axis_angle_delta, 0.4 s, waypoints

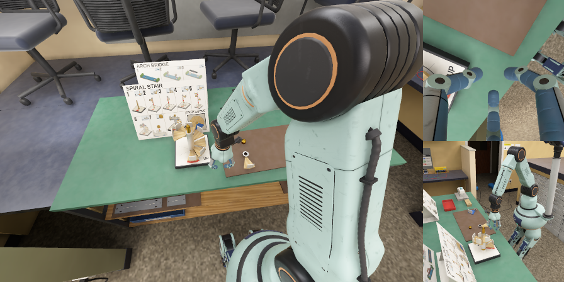R 361 117 96, 0 1 -100, -100 4 0, 36, tips 0 -26 147, 23 13 147, -22 13 146. Base. Camera 44 200 726, 58 -8 -81, -13 -99 0

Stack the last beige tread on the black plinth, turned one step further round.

position: -0.6 -1.2 -1.1; rotation: -0.08 -0.06 0.99 6.4; gripper: 3.5; thumb: 0.0 0.0 0.0; index: 0.0 0.0 0.0; middle: 0.0 0.0 -0.1
